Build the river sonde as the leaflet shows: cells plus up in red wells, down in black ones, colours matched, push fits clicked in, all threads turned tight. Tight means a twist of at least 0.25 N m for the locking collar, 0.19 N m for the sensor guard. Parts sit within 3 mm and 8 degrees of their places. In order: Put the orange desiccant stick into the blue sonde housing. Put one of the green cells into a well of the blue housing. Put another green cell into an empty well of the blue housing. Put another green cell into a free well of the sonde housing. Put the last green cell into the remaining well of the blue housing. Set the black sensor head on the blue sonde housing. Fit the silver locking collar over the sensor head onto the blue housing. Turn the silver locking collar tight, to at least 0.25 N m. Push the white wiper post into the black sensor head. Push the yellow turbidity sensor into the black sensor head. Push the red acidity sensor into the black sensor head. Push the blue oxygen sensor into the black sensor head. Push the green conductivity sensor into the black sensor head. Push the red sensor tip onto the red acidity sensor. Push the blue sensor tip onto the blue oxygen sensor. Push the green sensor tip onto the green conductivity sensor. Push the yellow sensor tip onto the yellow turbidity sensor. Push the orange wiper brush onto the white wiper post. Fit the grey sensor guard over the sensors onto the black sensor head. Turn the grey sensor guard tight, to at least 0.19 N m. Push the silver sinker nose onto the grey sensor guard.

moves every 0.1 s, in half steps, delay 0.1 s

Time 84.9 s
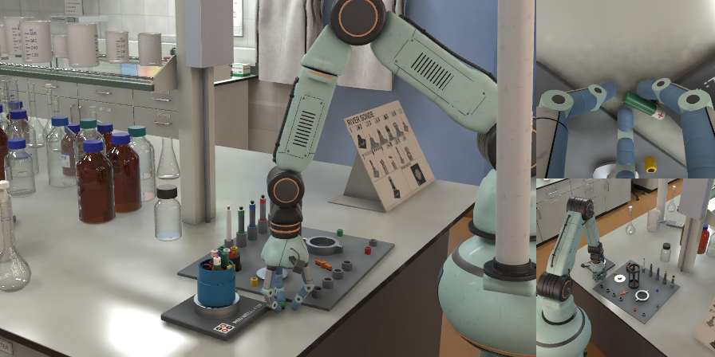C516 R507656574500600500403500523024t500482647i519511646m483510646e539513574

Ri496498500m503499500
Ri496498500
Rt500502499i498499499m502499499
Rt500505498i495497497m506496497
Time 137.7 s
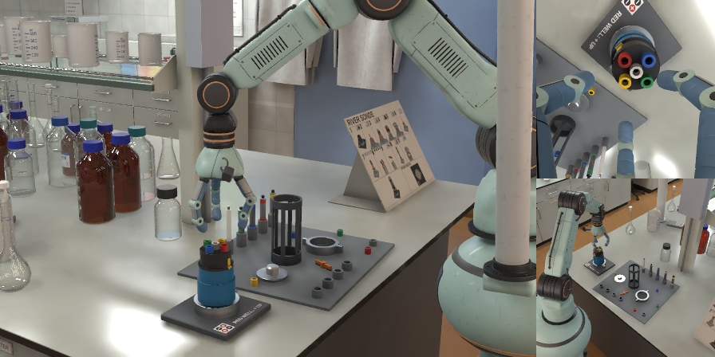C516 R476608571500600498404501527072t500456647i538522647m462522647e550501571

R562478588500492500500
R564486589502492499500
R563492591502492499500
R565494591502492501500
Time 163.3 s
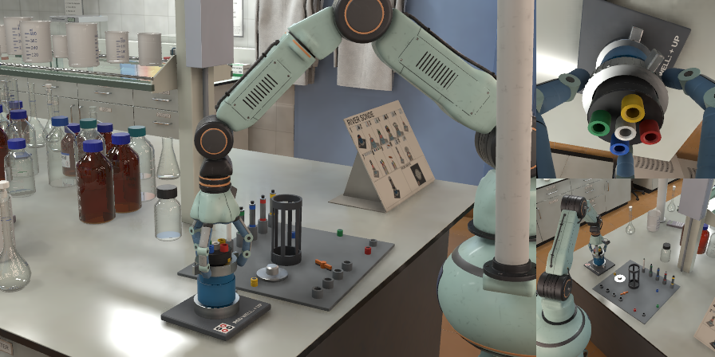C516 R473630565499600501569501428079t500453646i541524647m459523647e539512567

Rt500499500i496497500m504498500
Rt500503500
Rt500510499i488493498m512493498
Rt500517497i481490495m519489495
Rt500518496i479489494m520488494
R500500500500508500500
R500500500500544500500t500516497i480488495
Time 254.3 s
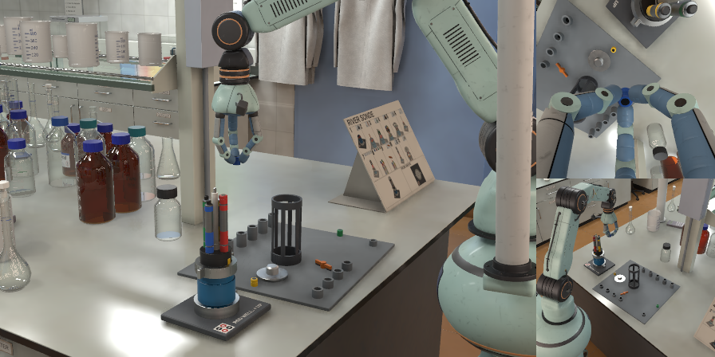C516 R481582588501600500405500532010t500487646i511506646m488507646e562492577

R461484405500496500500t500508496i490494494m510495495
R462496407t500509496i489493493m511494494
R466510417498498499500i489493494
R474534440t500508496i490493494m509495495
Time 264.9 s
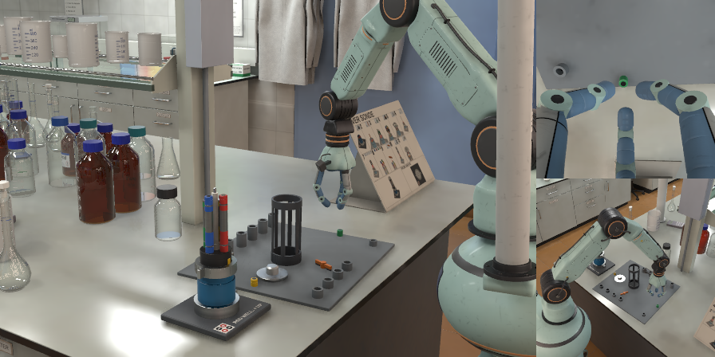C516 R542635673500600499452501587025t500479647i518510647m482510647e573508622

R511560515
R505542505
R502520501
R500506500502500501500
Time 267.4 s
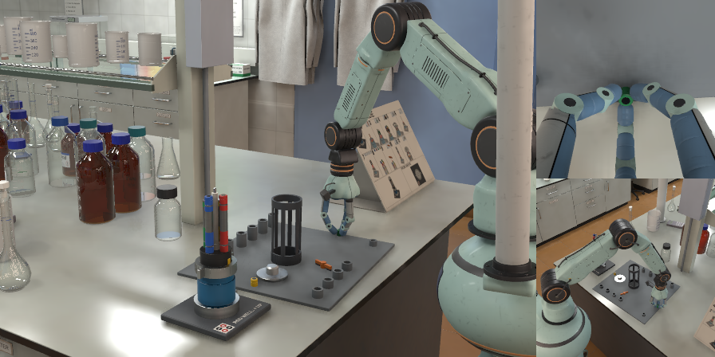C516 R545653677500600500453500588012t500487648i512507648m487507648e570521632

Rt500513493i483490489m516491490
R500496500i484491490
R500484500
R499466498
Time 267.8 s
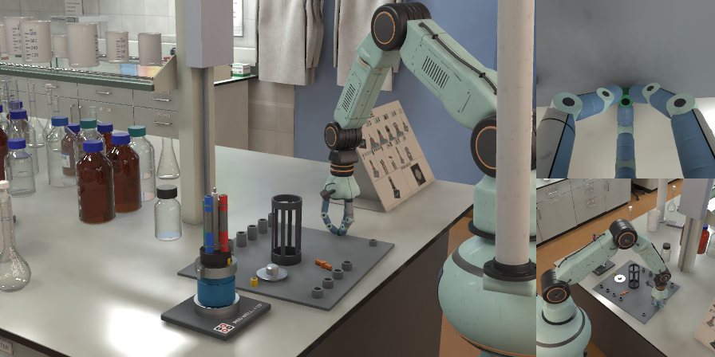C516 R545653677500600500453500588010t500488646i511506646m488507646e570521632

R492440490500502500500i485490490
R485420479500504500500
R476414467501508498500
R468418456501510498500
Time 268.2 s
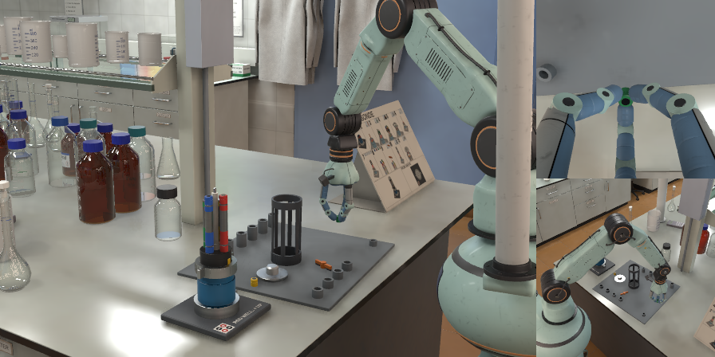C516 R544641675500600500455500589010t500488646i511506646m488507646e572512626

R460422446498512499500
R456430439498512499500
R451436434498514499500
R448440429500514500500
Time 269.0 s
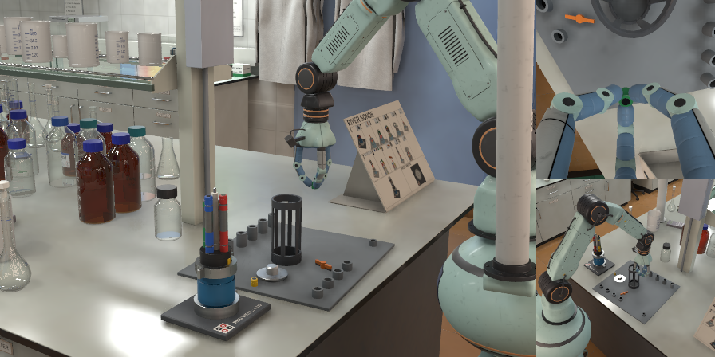C516 R525611648500600501473500596010t500488646i511506646m488507646e572494601

R442456421498516501500
R441456418499516502500
R441458418500516500500
R439460418498518499500
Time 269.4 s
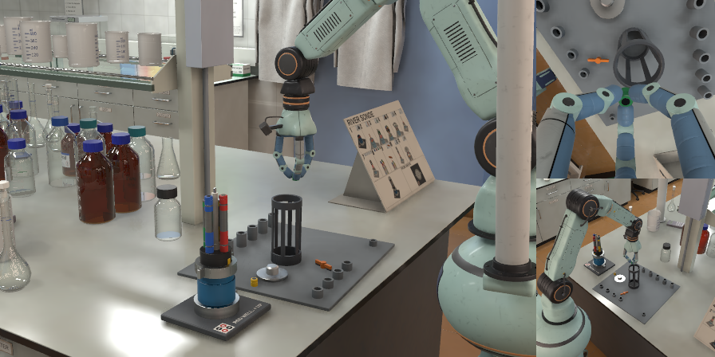C516 R512601630500600501485499599010t500488646i511506646m488507646e572490591

R441462418498518499500
R441462418499516502500
R439462416499516502500
R439464416498516499500
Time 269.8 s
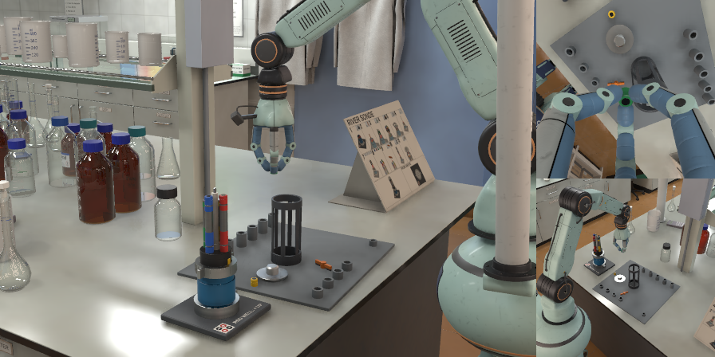C516 R499593612500600501498499600010t500488646i511506646m488507646e570489584

R439468418498516499500
R439470418500518500500
R441474416499518502500
R443478419498516501500
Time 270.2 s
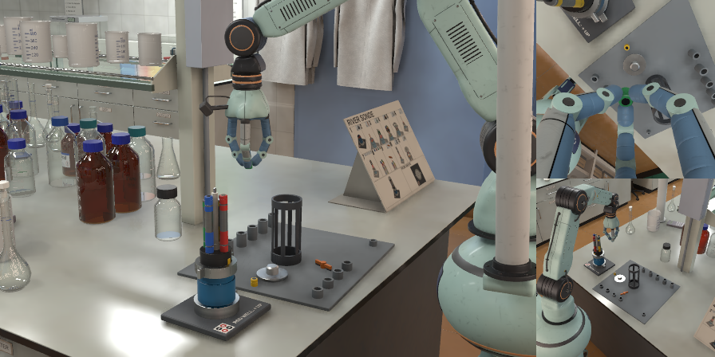C516 R486585593501600501511499599010t500488646i511506646m488507646e564491577

R441486418498516499500
R442498421500516500500
R450520431499514502500
R461538444499512502500
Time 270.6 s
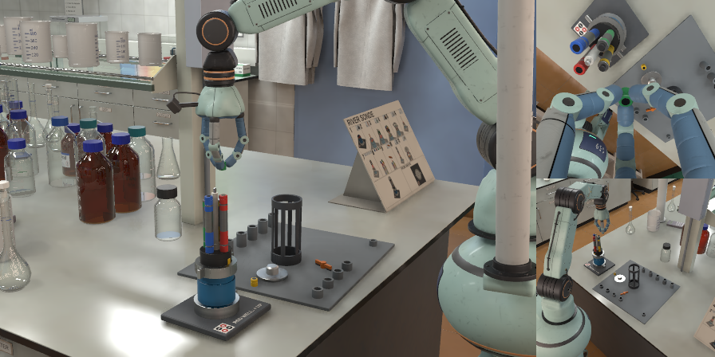C516 R474582575501600500523500597010t500488646i511506646m488507646e556495571

R478542467
R490534489
R499520498
R502506501
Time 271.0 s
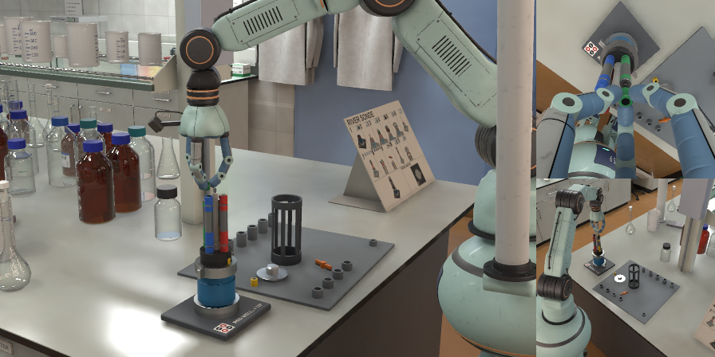C516 R468590567500600500528500596010t500488646i511506646m488507646e550500568

hold
hold
R499504502499500502500
R499508502
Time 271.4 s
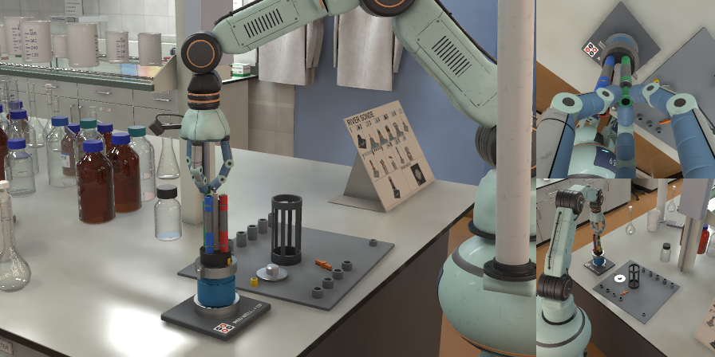C516 R468591567500600500528500596010t500488646i511506646m488507646e550500568

R500512500
R500514500
R500516500
R500520500
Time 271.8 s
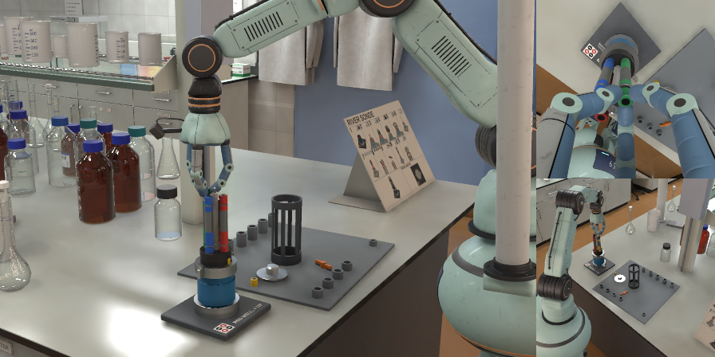C516 R468593567499600500528500596009t500488646i511506646m488507646e550501569

R500522500
R500524500
R500520500
hold
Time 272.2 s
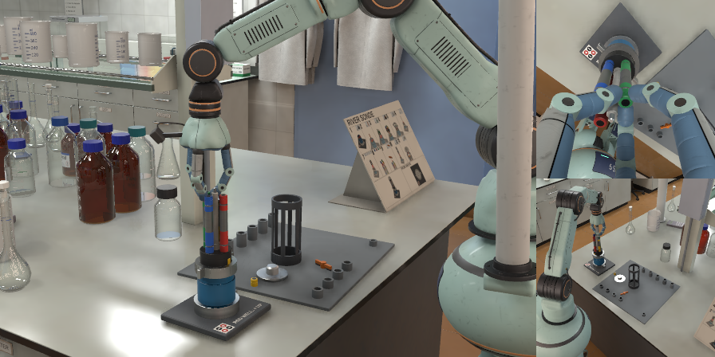C516 R468595567499600500528501596009t500488646i511506646m489507646e549501569

R499510502
R499504502
R500498500
R500494500
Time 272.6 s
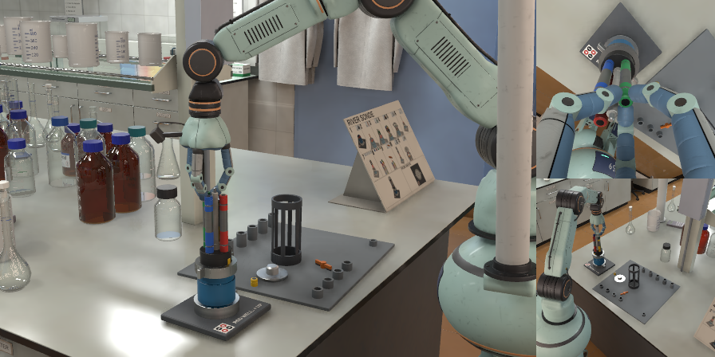C516 R468595567499600500528501596009t500488646i511506646m489506646e549501569

R500494500
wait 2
R499498502t500506497i492495496m508495496
R499500502t500500499i499500500m501500500
R497502503t500498500i502501500m498501500
R497502505t500496500i504502500m497502500
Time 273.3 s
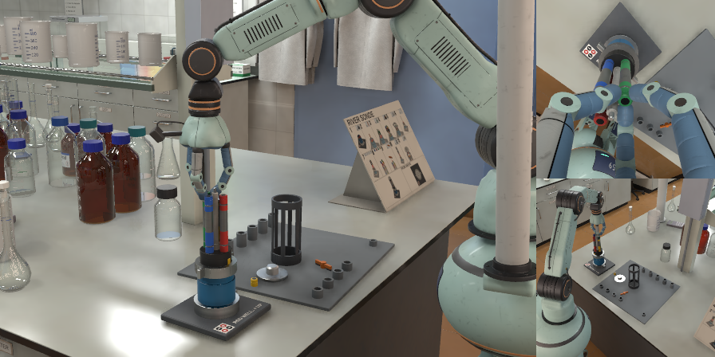C516 R468594568499600500528500596012t500486647i512506647m487507647e549501569

R495500505t500495500i506504500m495503500
R495496505t500495500m496504500
R497486503
R499476502t500499500m499501500
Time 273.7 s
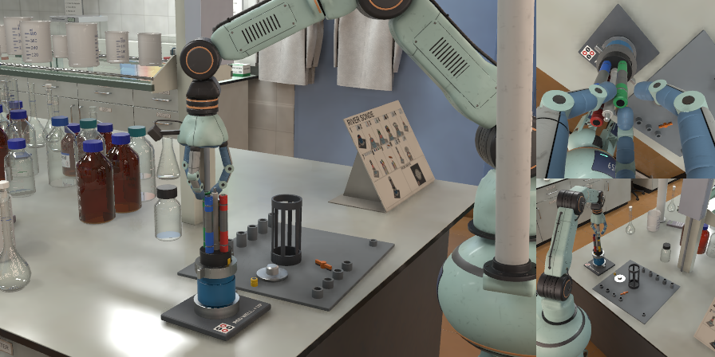C516 R467594569499600500528500596024t500480647i517510647m483510647e549502569

R500480500
hold
hold
R500500500
R502498501
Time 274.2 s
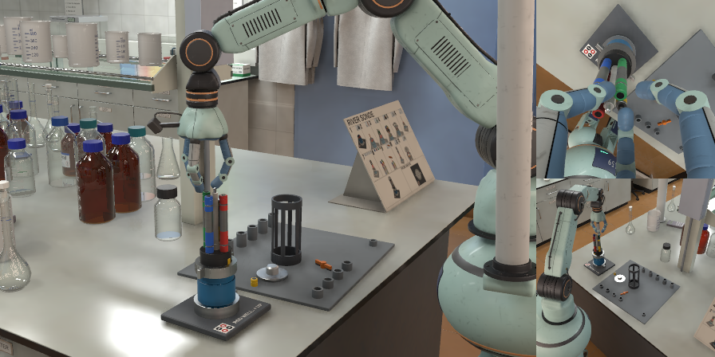C516 R467590569499600500528500596026t500479647i518510647m482511647e550501569

R503486503500502500500
R504474507500504500500
R517476521500510500500
R531490539498516499500
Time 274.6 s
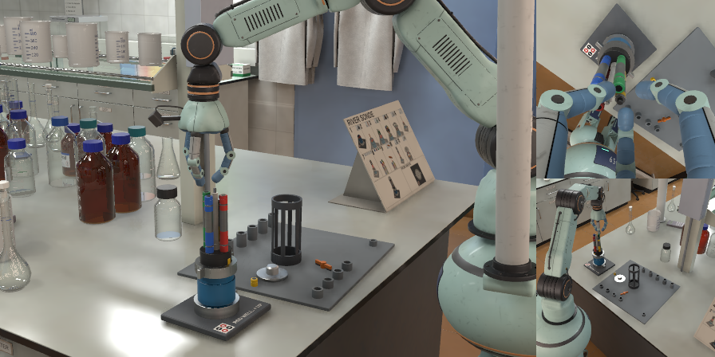C516 R468587570499600500530500595025t500479647i518510647m482511647e551500569

R544512555500522500500
R551536565501526498500
R552552563501526498500
R546562560500524500500
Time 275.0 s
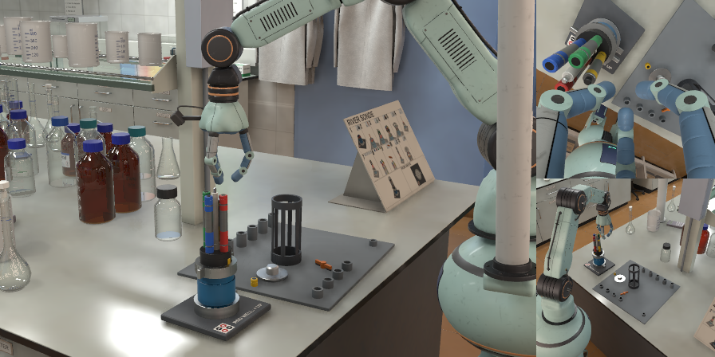C516 R478591582500600499546501589025t500479647i518510647m482511647e557495574

R540572552500522500500
R534580542501518498500
R527584532502514499500
R521586524502510501500
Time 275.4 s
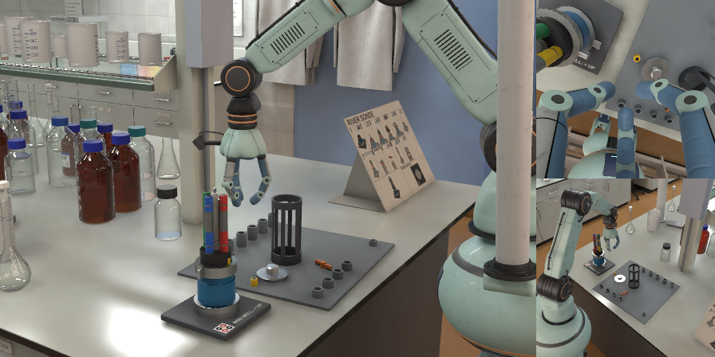C516 R486607593500600499559501581025t500479647i518510647m482511647e557496579

R518588519500508500500
R512588516500506500500
R509588513502504501500
R508586508502502501500
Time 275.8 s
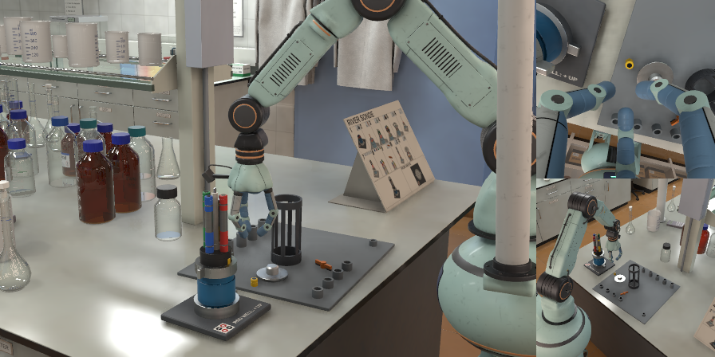C516 R489627597500600500563500577025t500479647i518510647m482511647e550503583

R505582503500502500500
R503574503
R502556501
R500538500
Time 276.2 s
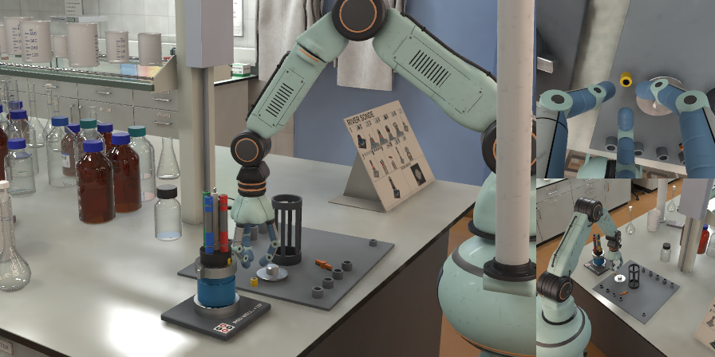C516 R490644598501600500564500576025t500479647i518510647m482511647e542512586

R500516500
hold
hold
hold
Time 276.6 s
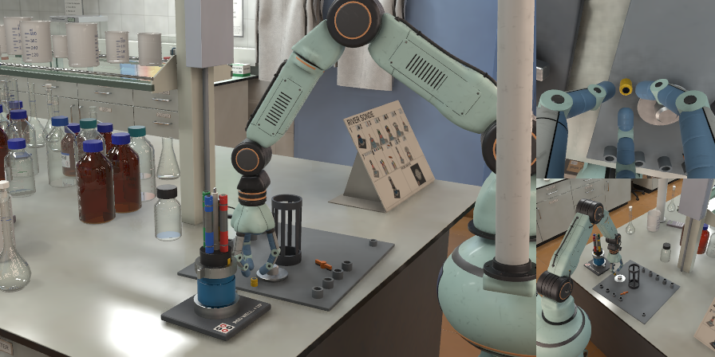C516 R490647598500600500564500576025t500479647i518510647m482511647e540515586

R502514501
R504526499
R502526499
R500518500
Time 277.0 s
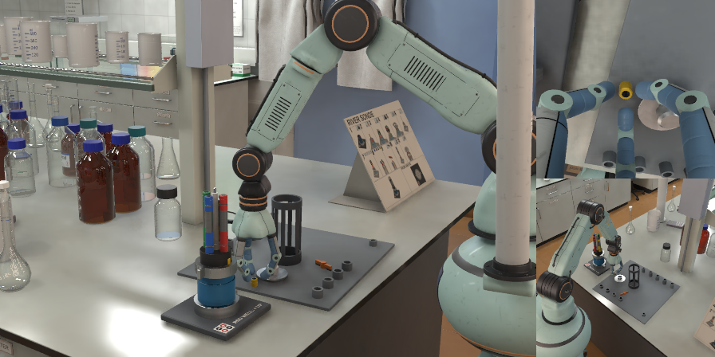C516 R491651598501600500564500577025t500479647i518510647m482511647e539517587

R500510500
hold
hold
Rt500505500i495497500m504497500
hold
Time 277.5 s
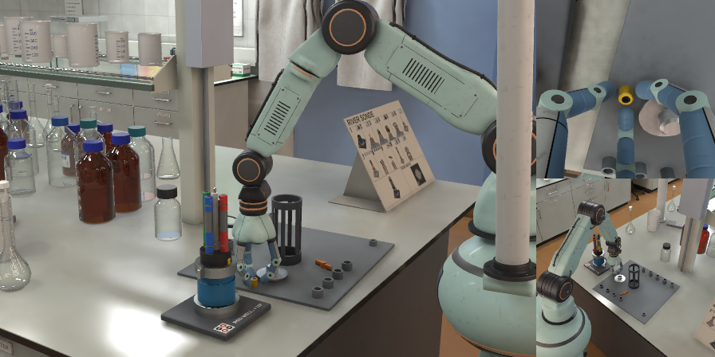C516 R490652598500600500564500577025t500480647i518510647m482511647e538518587

Rt500505500m505497500
Rt500505500i495497500m505498500
Rt500505500i495497500m505498500
Rt500503500i497499500m503499500
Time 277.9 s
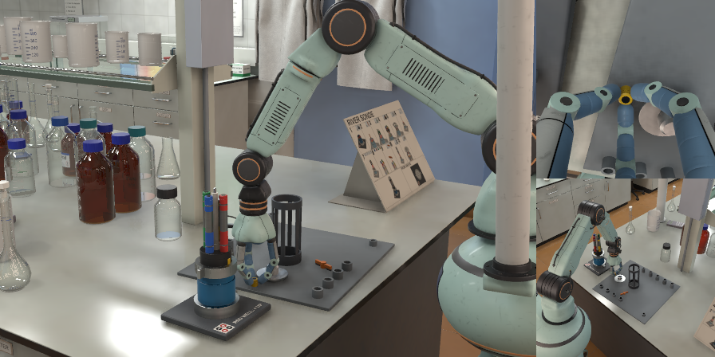C516 R490652598500600500564500577013t500486647i513507647m487508647e538518587

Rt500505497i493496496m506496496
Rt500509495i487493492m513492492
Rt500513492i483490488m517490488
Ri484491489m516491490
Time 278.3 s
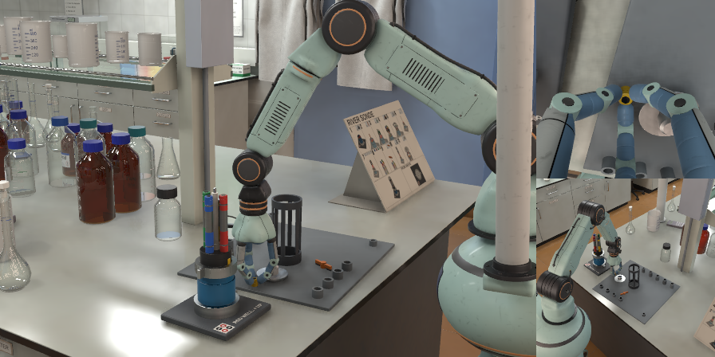C516 R490652598500600500564500577010t500487647i511506647m488507647e538518587

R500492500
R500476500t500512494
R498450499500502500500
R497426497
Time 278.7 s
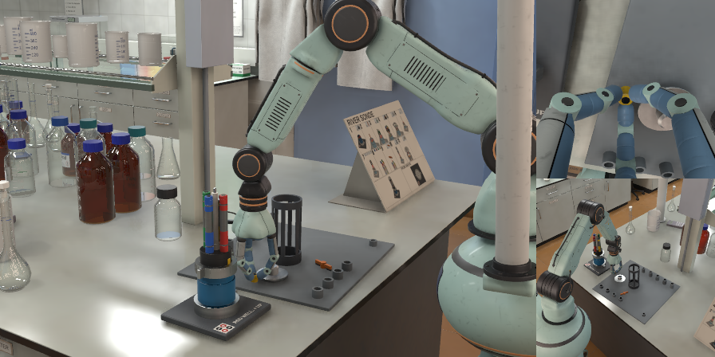C516 R491649598500600500565500576010t500488646i511506646m489507646e539517587

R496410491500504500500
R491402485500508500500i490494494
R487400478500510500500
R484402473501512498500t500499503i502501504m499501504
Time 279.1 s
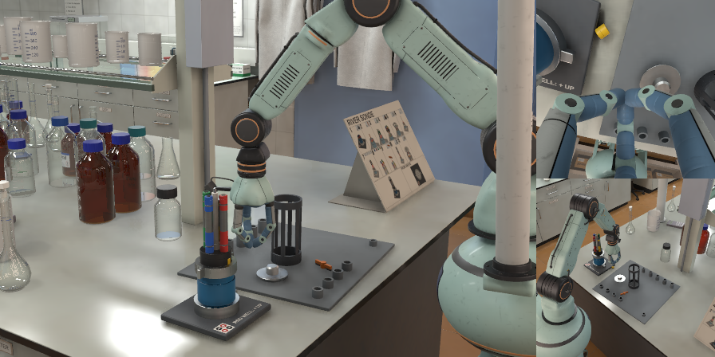C516 R489629595499600500568500573000t500493644i506503643m494503643e547506583

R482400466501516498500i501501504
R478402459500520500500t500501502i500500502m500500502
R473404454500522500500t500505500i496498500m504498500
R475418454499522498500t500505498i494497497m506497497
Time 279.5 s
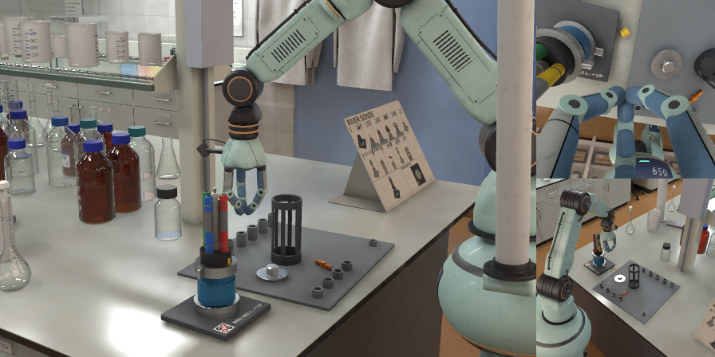C516 R485607587499600501577500564001t500491647i507504647m492504647e556497578

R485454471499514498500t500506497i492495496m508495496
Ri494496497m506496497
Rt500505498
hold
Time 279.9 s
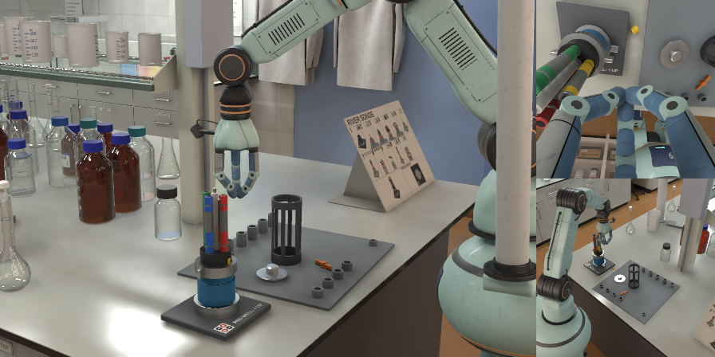C516 R482599582500600500582500557000t500493647i506504647m493504647e558495574

R500510508498502501500
R501522519493506504500
R502538532488508507500
R503550538487510509500
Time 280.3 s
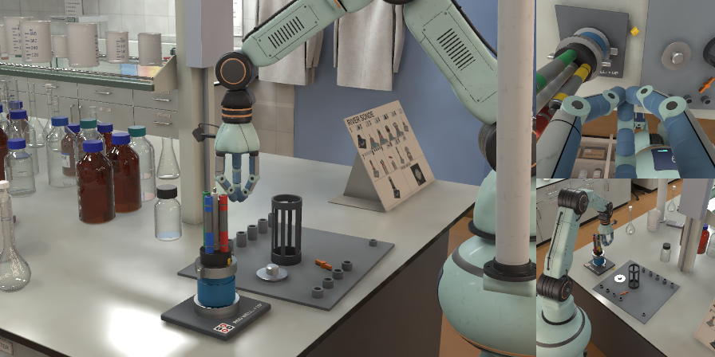C516 R482602585498600496583503555000t500493647i506504647m493504647e557495576

R502562533488510507500
R500568525490506506500
R499578512495504503500
R497584503498502501500t500504498i494497497
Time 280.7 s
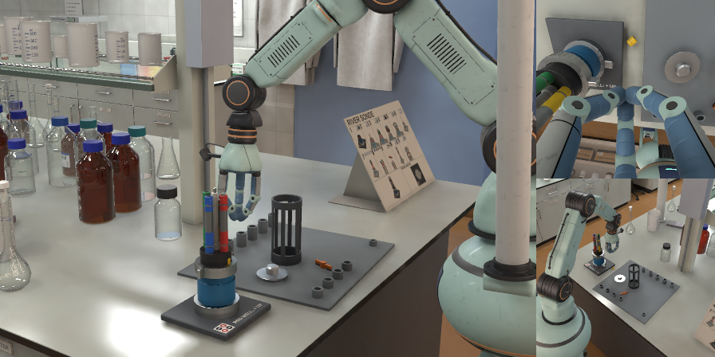C516 R482616591493599488586512550000t500493647i506504647m493504647e553500582

R497586497
R497586497
R497584495
R497580495
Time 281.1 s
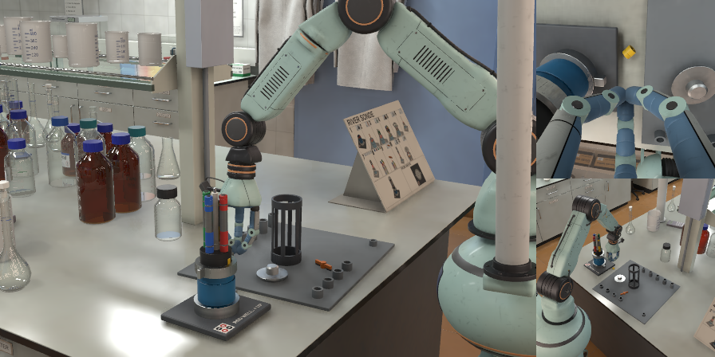C516 R482635591494599488586512549000t500492647i506504647m493504647e545509585

R499564498
R498542499
R500520500
hold
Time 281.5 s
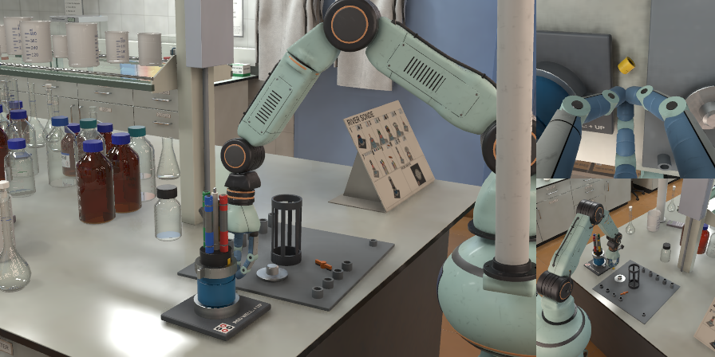C516 R481647590493599488586512549000t500492647i506504647m493504647e538517586

hold
R500500500
R501502498
R501512496
R504522493
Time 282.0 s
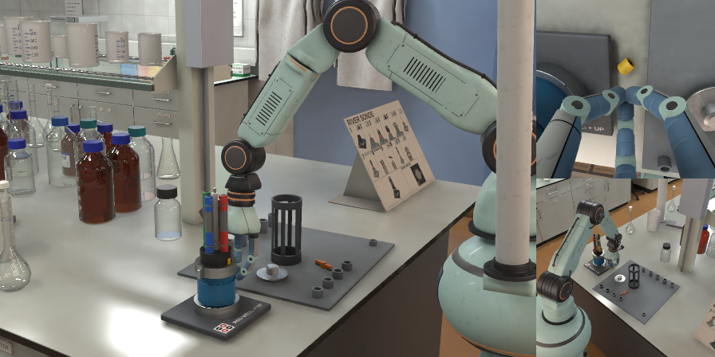C516 R481647590493599488586512549000t500492647i506504647m493504647e538517586

R506526493
R503528495
R501526498i495498497
R500520500
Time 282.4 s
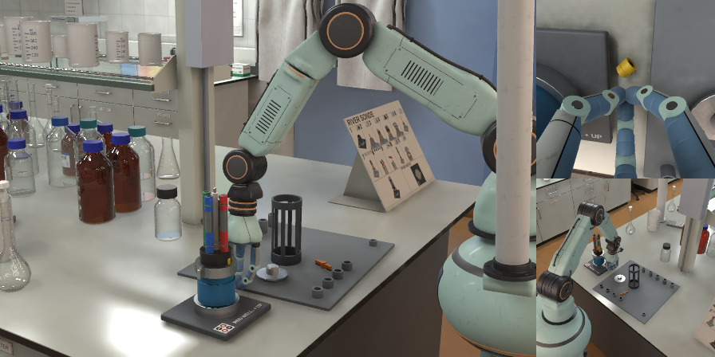C516 R482652589493599488586512549000t500492647i506504647m493504647e536521586

R497510503
R493504504
R490502506
R490500508
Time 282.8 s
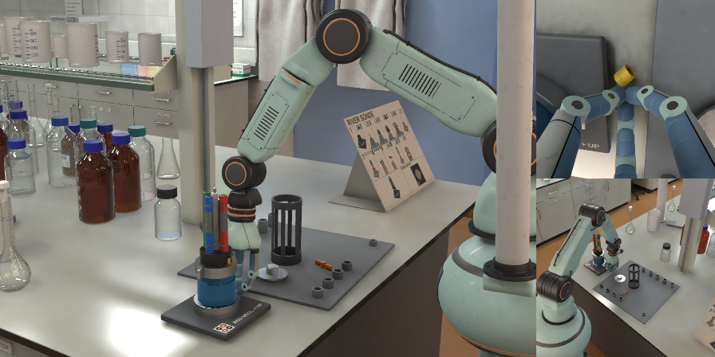C516 R481655589493599488586512549000t500493647i506504647m493504647e535523586

R488500507
R488500507
R488500507
R490500506
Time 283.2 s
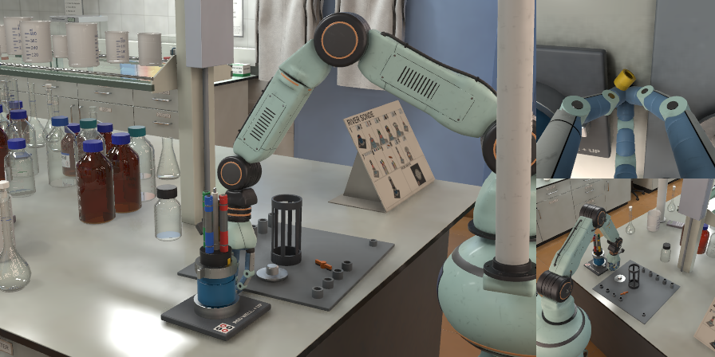C516 R479655591493599488586512549000t500493647i506504647m494504647e534524587

R490500506
R488500507t500505497i493496496m507496496
R490500508t500510494i487493492m513492491
R490500508t500514492i482490488m518490487
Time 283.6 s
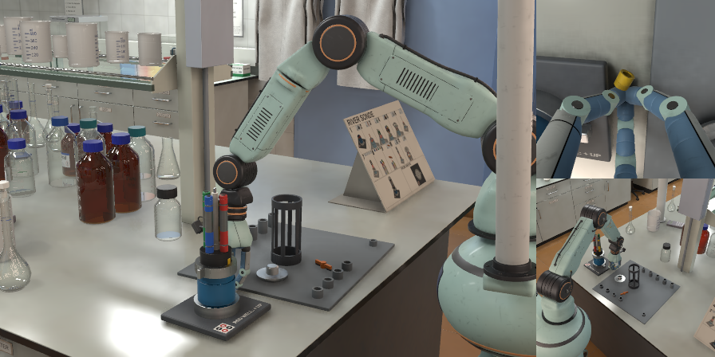C516 R476655592493599488586512549000t500493647i506503647m493504647e533526588

R488500507
R490500506m518490488
R490500506
R488500507
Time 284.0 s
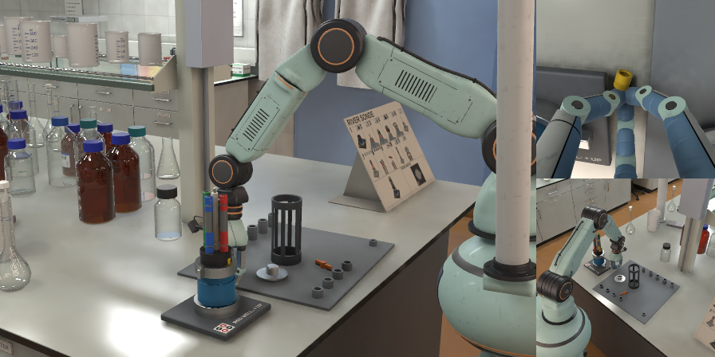C516 R474655594493599488586512549000t500494646i505502646m494503647e533527588

R488500507
R490500508
R490500508
R490500506
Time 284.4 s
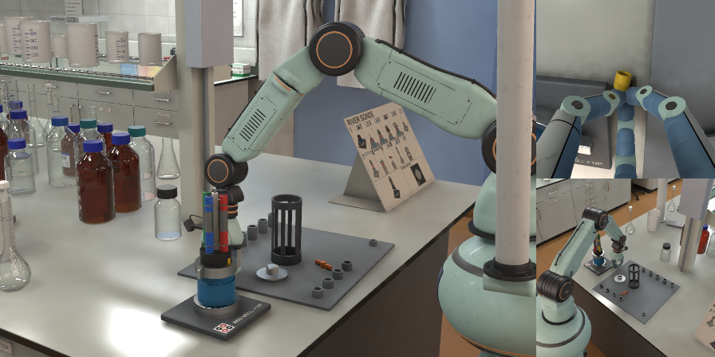C516 R472655595493599488586512549000t500494646i505503647m494503647e532529589

R493500502
hold
R500500500
hold
